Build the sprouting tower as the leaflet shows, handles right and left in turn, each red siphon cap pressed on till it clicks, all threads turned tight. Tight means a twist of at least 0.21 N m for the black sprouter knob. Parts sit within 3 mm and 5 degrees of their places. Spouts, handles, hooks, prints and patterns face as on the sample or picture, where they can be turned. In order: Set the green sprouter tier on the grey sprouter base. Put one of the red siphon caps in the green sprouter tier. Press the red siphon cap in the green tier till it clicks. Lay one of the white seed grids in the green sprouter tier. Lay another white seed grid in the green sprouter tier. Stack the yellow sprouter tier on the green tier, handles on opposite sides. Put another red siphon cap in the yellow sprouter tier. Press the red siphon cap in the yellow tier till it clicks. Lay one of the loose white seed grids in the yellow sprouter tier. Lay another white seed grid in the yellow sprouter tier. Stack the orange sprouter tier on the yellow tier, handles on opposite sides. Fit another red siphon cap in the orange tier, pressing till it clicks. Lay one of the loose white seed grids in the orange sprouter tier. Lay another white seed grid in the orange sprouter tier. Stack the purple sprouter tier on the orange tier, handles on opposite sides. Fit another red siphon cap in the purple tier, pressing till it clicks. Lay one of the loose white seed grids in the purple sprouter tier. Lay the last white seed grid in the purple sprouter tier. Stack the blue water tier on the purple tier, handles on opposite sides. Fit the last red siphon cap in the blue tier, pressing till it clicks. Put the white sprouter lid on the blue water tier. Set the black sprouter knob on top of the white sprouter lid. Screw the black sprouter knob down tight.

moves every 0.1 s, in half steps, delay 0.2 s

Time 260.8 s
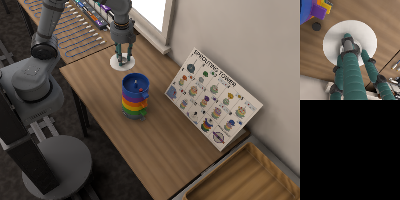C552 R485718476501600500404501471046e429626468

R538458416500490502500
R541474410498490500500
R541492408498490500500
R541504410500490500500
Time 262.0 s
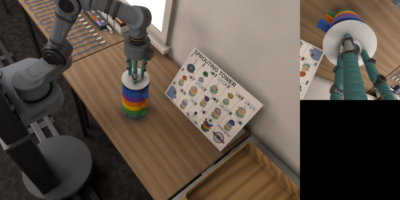C552 R501707439500600500409500458046e443626451

R500506500
R500512500
R500514500
R500512500
R500514502
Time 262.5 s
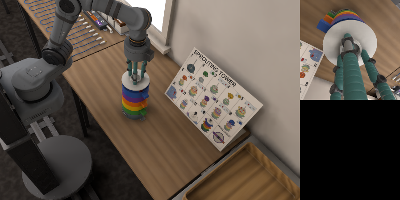C552 R501709439500600500409500458046e444626451

R500516502
R500516500
R500514498
hold
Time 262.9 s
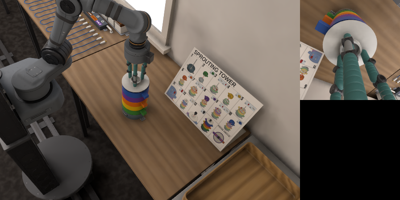C552 R501712439500600500409500458046e444626451

R500502500
hold
hold
R500500500500500500510
hold
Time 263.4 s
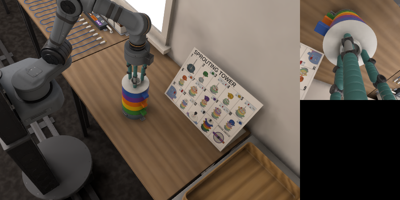C552 R501713439500600500409500458046e445626451

hold
hold
hold
R500492500
